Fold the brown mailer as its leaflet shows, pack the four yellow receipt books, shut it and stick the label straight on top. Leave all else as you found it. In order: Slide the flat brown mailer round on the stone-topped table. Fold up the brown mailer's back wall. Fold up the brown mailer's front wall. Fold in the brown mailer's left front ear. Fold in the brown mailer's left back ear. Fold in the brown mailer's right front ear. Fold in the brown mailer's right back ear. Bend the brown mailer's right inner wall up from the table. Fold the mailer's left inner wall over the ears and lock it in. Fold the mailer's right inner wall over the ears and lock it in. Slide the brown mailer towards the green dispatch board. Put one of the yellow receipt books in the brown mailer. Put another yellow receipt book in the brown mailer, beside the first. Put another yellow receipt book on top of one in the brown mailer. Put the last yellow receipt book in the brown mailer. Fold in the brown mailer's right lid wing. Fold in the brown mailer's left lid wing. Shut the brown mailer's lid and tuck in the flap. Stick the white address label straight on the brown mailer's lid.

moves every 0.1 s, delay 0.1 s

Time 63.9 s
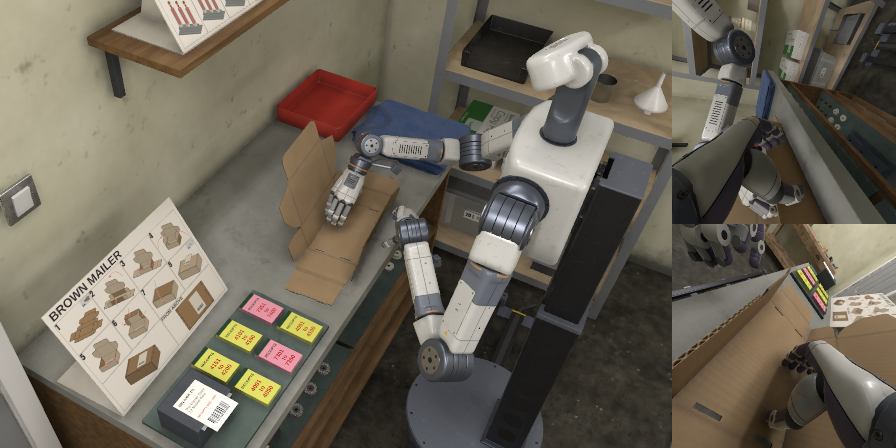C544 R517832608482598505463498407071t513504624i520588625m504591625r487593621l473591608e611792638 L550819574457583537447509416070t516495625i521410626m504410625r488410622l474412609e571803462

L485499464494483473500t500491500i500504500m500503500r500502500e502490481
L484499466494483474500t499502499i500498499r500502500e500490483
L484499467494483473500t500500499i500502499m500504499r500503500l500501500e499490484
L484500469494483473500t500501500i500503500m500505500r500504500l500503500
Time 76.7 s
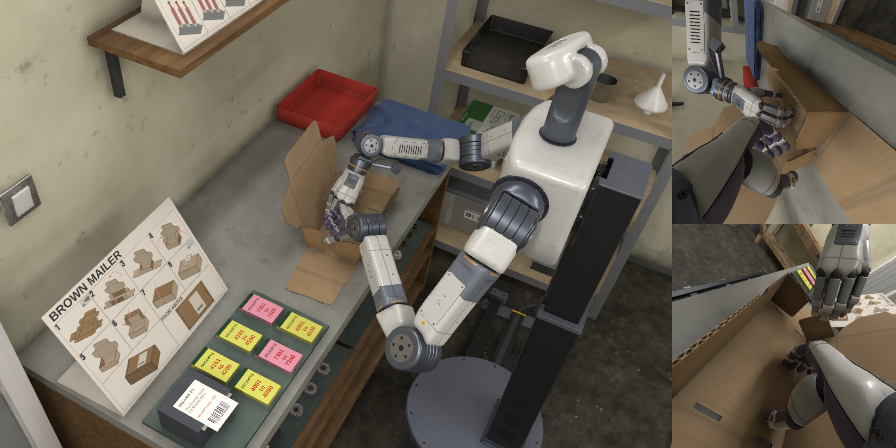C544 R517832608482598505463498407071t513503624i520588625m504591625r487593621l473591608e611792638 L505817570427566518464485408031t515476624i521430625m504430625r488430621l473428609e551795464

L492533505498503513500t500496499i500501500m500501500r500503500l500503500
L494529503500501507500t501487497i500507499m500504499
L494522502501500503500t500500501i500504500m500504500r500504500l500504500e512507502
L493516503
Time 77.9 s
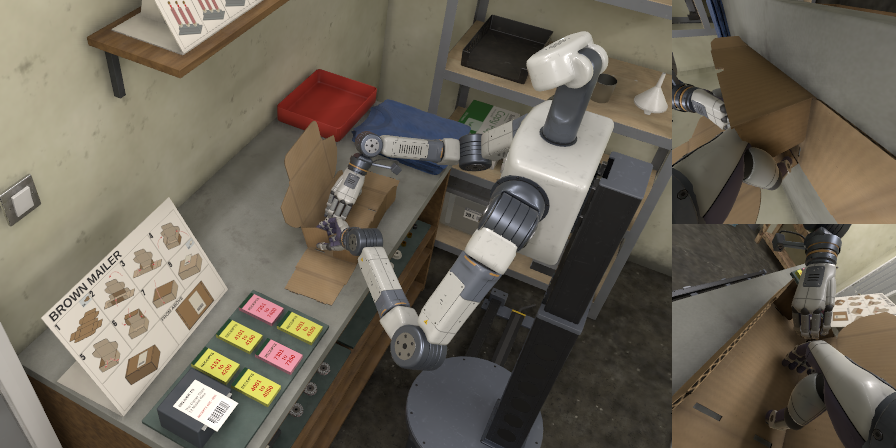C544 R517832608482598505463498407071t513504624i520589625m504591625r487593621l473591608e611792638 L500828573420557519464480409001t516457620i521442623m504440623r488440621l472438609e554798467

Lt500500501i500501500m500500501
Lt500502501i500499501m500499501
Lt500503501i500498501
hold
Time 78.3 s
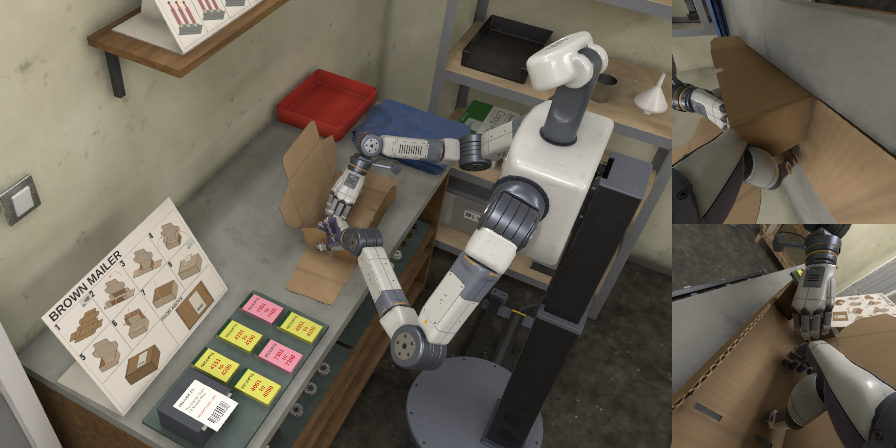C544 R517832608482598505463498407071t513504624i520588625m504591625r487593621l473591608e611792638 L500829573420557518464480409004t516459622i521441624m504439624r488442621l472440609e554798467

L499506499t500499500i500501500m500501500
L501506498t500497499i500504499
L503506498
L503506497t499507502i500501501m500503501r500504500l500505500
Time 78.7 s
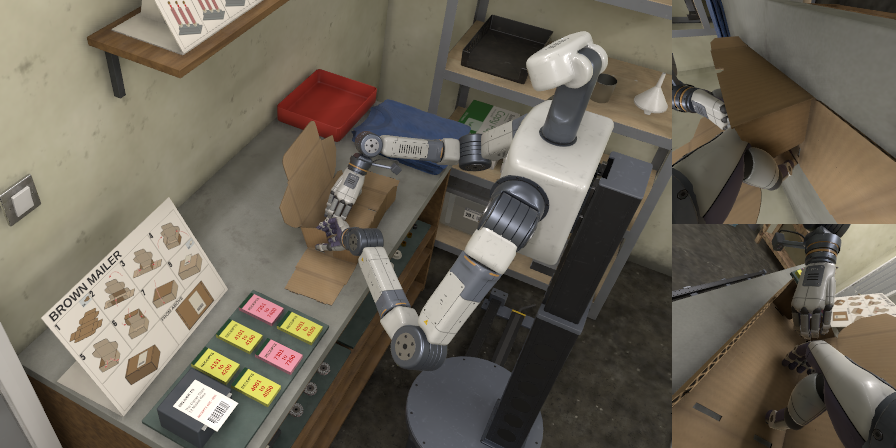C544 R517832608482598505463498407071t513504624i520588625m504591625r487593621l473591608e611792638 L500828573420557518464480409004t516460622i521442624m504440624r488442621l472440609e555799467

Li500496502m500503501
Lm500504500r500504500l500506500
Lm500505500r500504500
L498507500m500505500
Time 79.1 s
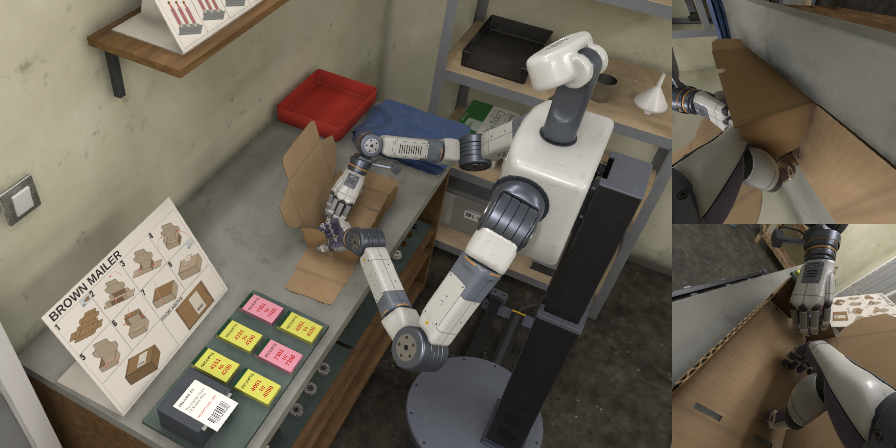C544 R517832608482598505463498407071t513504624i520589625m504591625r487593621l473591608e611792638 L501828572420558518464480409010t515467624i521439626m504445625r488447621l472446609e555798466

Lm500505500
Lt501492498i500506498m500500499r499500500l500499500
Lt502482494i500511496m500502498r500499500
Lt503474490i499515495m501504497
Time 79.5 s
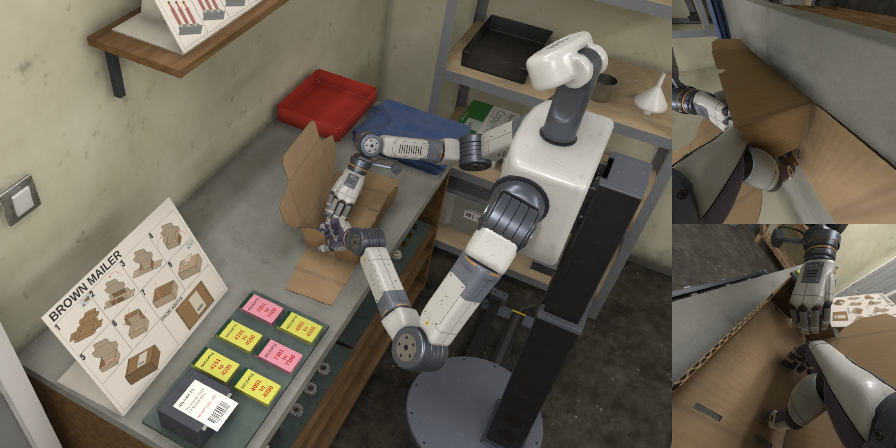C544 R517832608482598505463498407071t513504624i520589625m504591625r487593621l473591608e611792638 L501828572420558518464479409000t515461623i521444624m504447625r487448621l472446609e555799466

Lt503478491i499511496m501506497
L498508499500500501500t502480491i499511495m501508496r500501500l500501500
L499510498499500498500i500512495
L499512498498500496500
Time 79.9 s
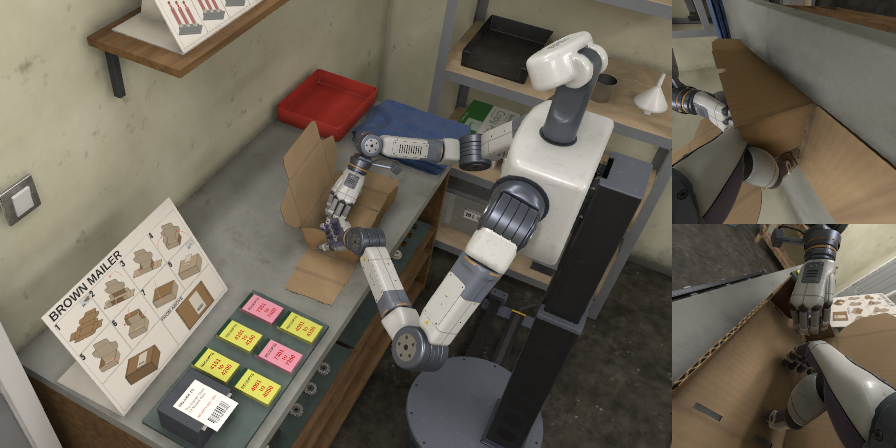C544 R517832608482598505463498407071t513504624i520589625m504591625r487593621l473591608e611792638 L502828572421558518464479409000t516459622i520445624m505447625r488448621l472446609e555799466

L499514498
L498516499
L498518499
R502516505502501497500 L498519498t502480490m500506497
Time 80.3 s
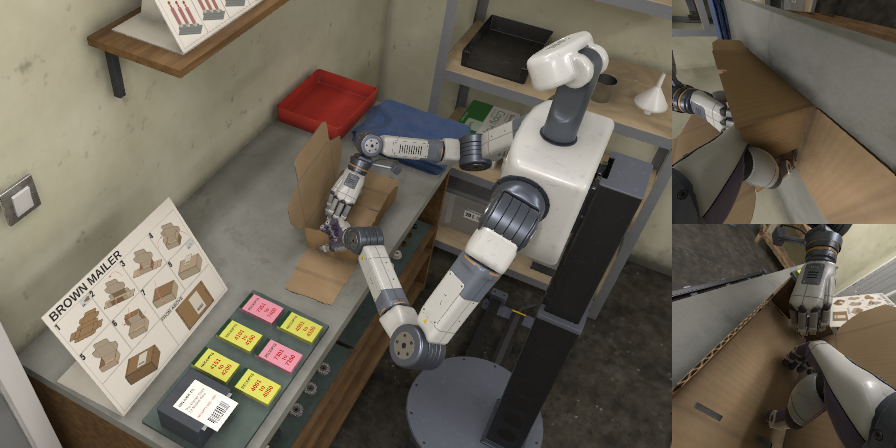C544 R517832608482598506463498407071t513504624i520589625m504591625r487593621l473591608e611792638 L502830572424562517463480409000t516458622i521445624m505448624r488449621l472447609e554798467

R505501510501503496500t502498501i501503501m500501500l499503499
R511488520500506495500l499502499
R520483534498509495500t502498500i502499500
R527485544496511495500i501501500r500498500l500499500 L497515496501500504500
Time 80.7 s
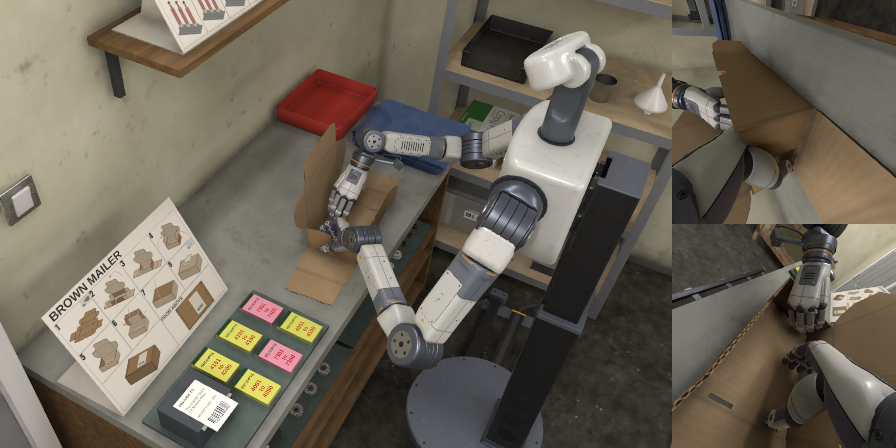C544 R522828615487599506456499410075t514502625i521592626m504592625r487593621l472593608e615792642 L502831573425565516463480410000t517458622i521444624m504448624r488449621l472447609e553798467

R532493549494513493500t501508500i500497500m500497500 L497515496
R531496550493514492500t500501500i500499500m500499500r500496500l500497501 L497515496
R531497548492517491500t500509500i500494500m500497500l500498501
R530497543490519490500t500502500i500496500m500496500r500496500l500497501
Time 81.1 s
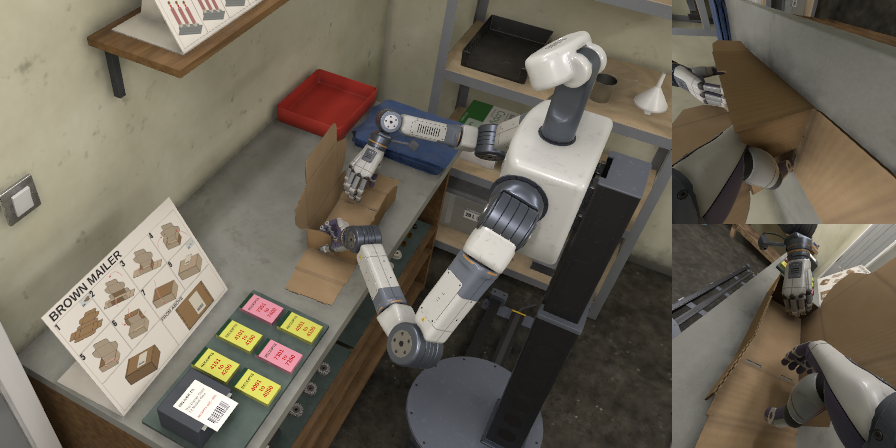C544 R536825633496600498440496420068t515506625i521589626m504590625r488589621l473591608e629790651 L502831573426565516463480410000t517458622i521445624m504448624r488449621l472447609e553798467

R526498532487521488500t500499500i500501500m500499500
R521498523484521486500t500507500i500496500m500497500r500497500l500497501
R518499516482522485500t500501500i500500499m500499500
R516500512482521485500t500508500i500495500m500497500r500497500l500497500
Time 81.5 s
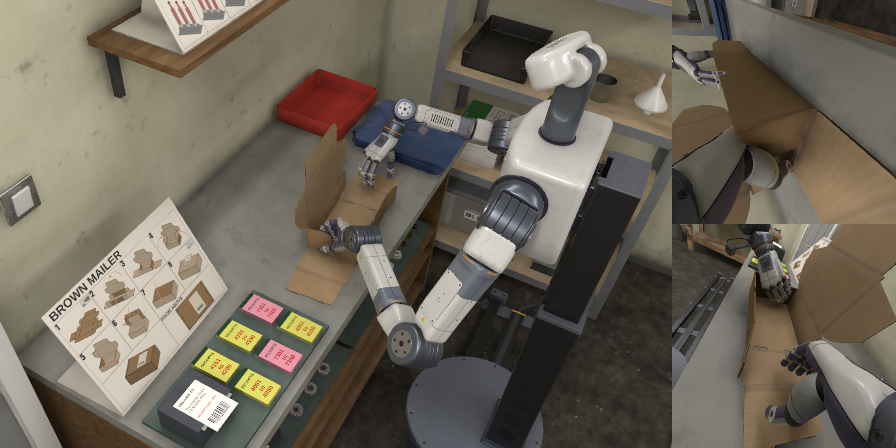C544 R547824643509597476419493442059t515512625i521585625m504587625r488586621l473588609e638789653 L502831573426565516463480409000t517458622i521444624m504448624r488449621l472447609e553798467

R515501510482521486500t500499500i500499500m500499500
R514501508481521487500t500507499i500495500m500498499r500497500l500497500
R515501506481522488500t500499500i500499500m500499500
R517502503482523490500t500507499i500496500m500497500r500497500l500497500
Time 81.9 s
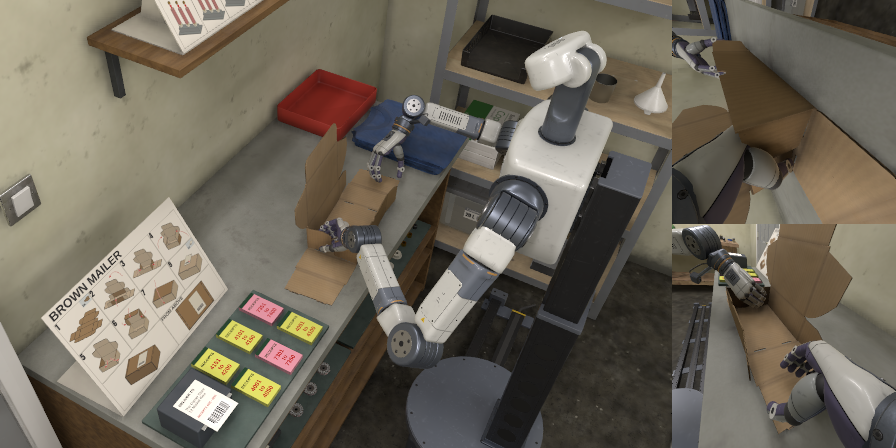C544 R554823645514585449405497470053t515516624i521582625m504585625r488582621l473584609e645791653 L502831573426565516463480409000t517458622i521444624m504448624r488449621l472447609e553798467

R520503498484525493500t500499500m500495500
R522503494486527495500t500501500i500496500m500495500r500496500l500497500
R525504488487529498500i500497500m500495500
R527506483488529500500t500507499i500497500m500499500r500496500l500497500
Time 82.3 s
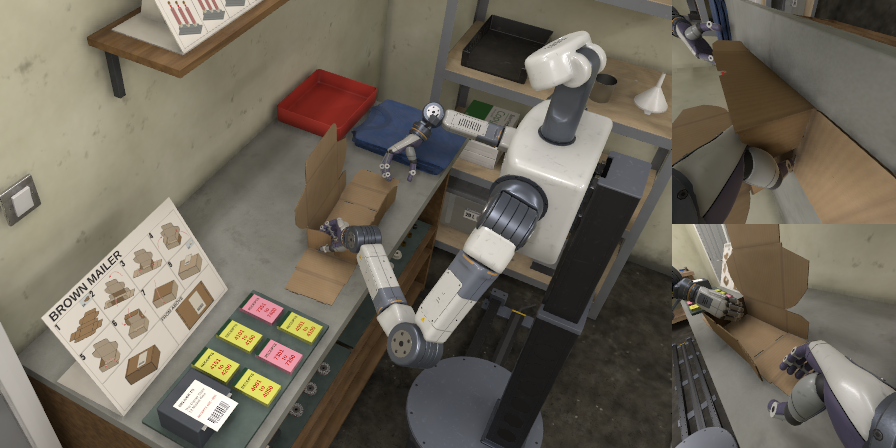C544 R562823642496572431400500505048t515516624i521578625m504579625r488579621l473581609e664793646 L502831573426565516463480410000t517458622i521445624m504448623r488449621l472447609e553798467

R529508477488529501500t500501500i500499500m500499500r500499500l499500500e563509455
R525507478490525502500t500505500i500496500m500498500r500499500l499498500
R515505486494516501500t500498500i500499500m500499500l500499500
Rt500498500m500498500
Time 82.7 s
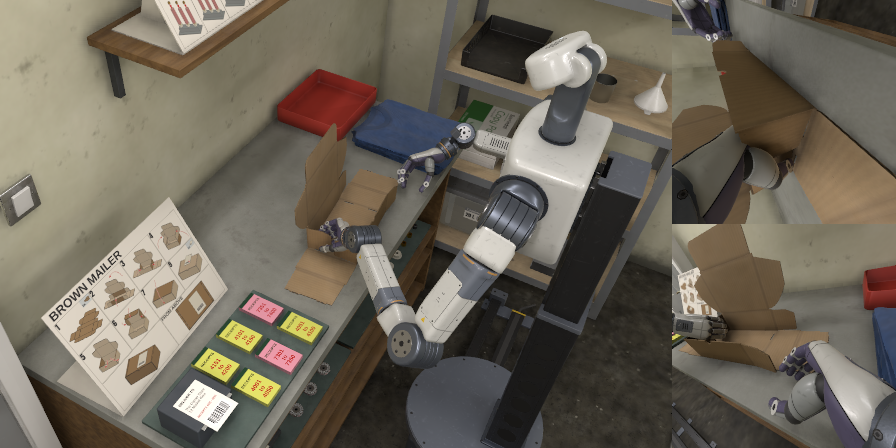C544 R571825634470562427408500538041t515520624i521575625m504577625r488577621l472579609e684796630 L502831573426565516463480409000t517458622i521444624m504448624r488449621l472447609e553798468

hold
hold
hold
hold
R498501499
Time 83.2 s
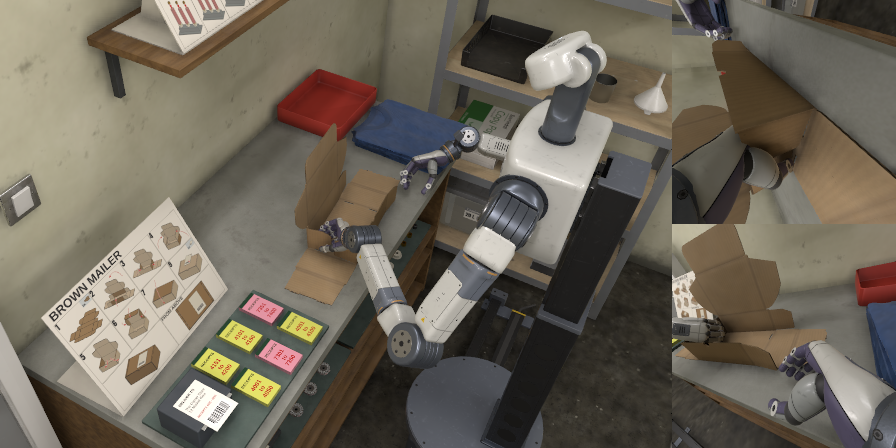C544 R571825634470562427408500539043t515518624i521576625m504576625r488577621l473579609e684796630 L502831573426565516463480409000t517458622i521444624m504448624r488449621l472447609e553798468

R498500498
R499499497
hold
hold
hold
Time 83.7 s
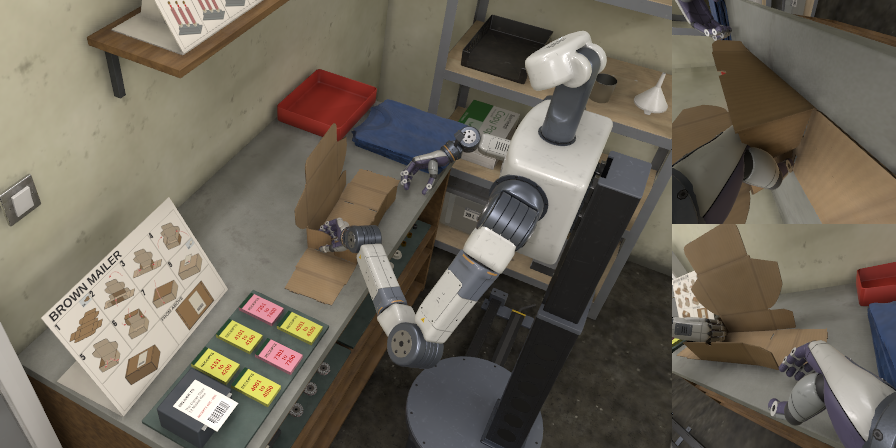C544 R572824633470562427408500538043t515518624i521576625m504576625r488577621l473579609e684796629 L502831573426565516463480409000t517458622i521444624m504448624r488449621l472447609e553798468

R486502482
R474502468 L498516496501500504500
R463501476499500500500 L498516495501500503500
R458500497
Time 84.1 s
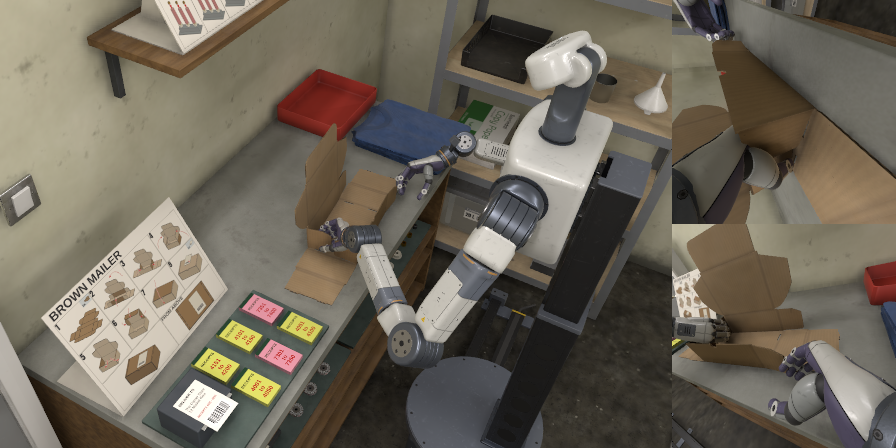C544 R564825625470562427408500538043t515518624i521576625m504576625r488577621l473579609e679799628 L502831573426565516463480409000t517458622i520444624m504448624r488449621l472447609e553798468

R457501502
R459501492
R467501476 L498516495
R476501465
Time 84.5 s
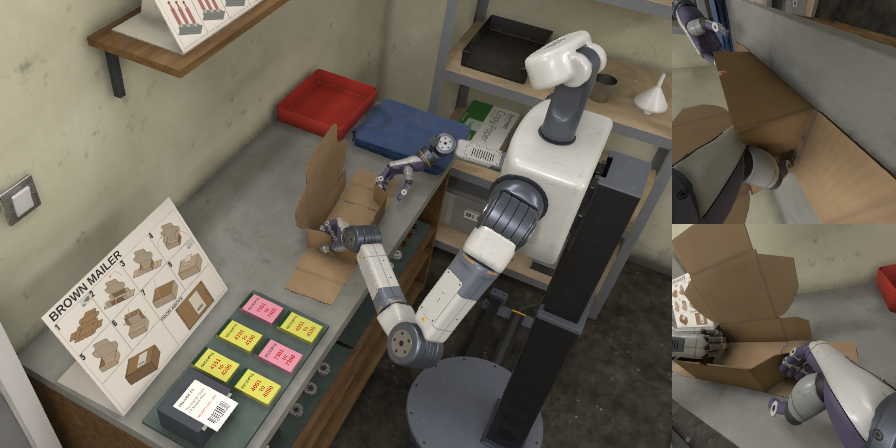C544 R549825623470561427408501538043t515518624i521575625m504576625r488577621l473579609e665803629 L502831573426565516463480409000t517458622i520445624m504448623r488449621l472447609e553798467

R484501460
R491501463e495510478
R498501471
R503501481
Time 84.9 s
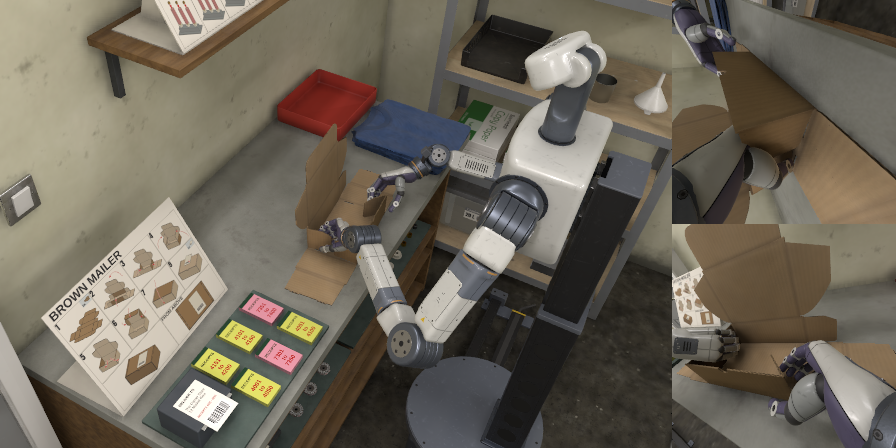C544 R545825610470561427408501538043t515518624i521576625m504576625r488577621l473579609e662806624 L502831573426565516463480409000t517458622i520445624m504448623r488449621l472447609e553798467

R503501490
Ri501499500
hold
R498501502
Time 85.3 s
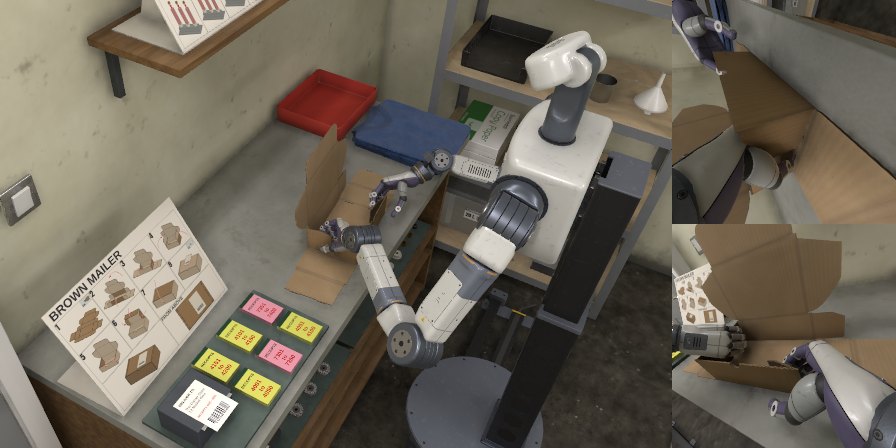C544 R546825607470561427408501539044t515518624i521577625m504576625r488577621l473579609e664807620 L502831573426565516463480409000t517458622i520445624m504448623r488449621l472447609e553798467

R502501516i500498500
R507501532
R517501545
R521500549
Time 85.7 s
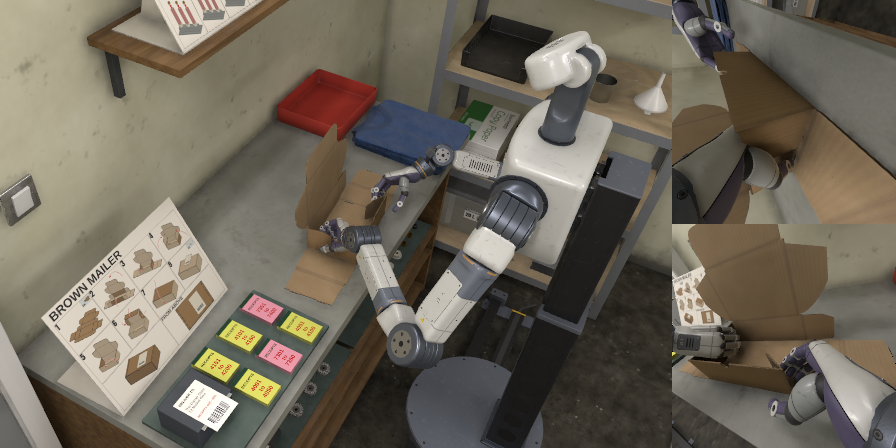C544 R549825614470561427408501538043t515518624i522576626m504576625r488577621l473579609e665806624 L502831573426565516463480409000t517458622i520445624m504448623r488449621l472447609e553798468

R507498549501500500500
R485497547i500501500
R464497541502500499500
R452498537
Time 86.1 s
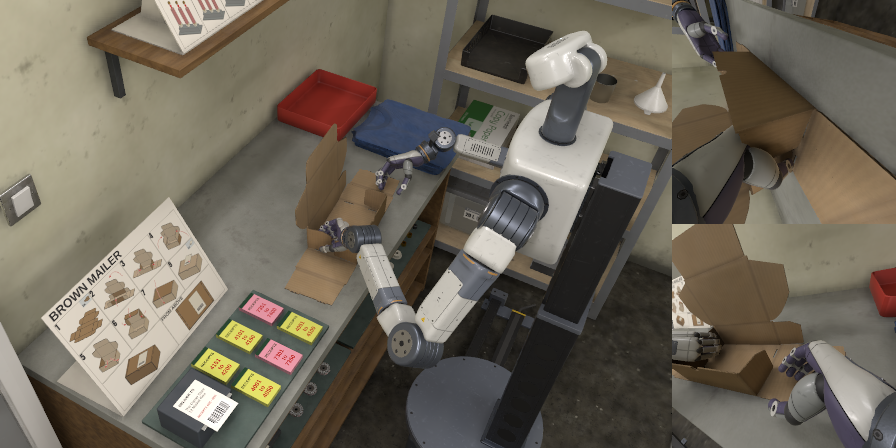C544 R548823635470562428408500538043t515518624i521576625m504576625r488577621l473579609e663801636 L502831573426565516463480409000t517458622i520445624m504448623r488449621l472447609e553798467

R447499533502500499500
R445500531502500499500
R444500527
R443501525
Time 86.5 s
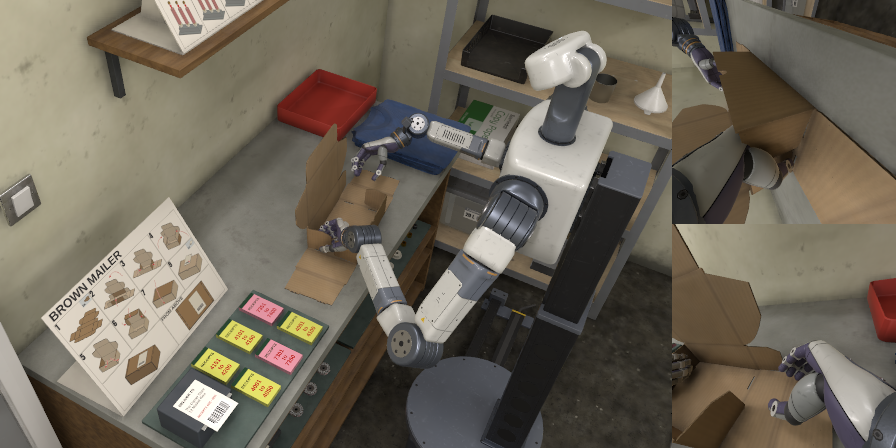C544 R528823648471564429407500538043t515518624i522576625m504576625r488577621l473579609e640798642 L502831573426565516463480409000t517458622i520445624m504448623r488449621l472447609e553798468

R442504519
R444506514
R461506507
hold
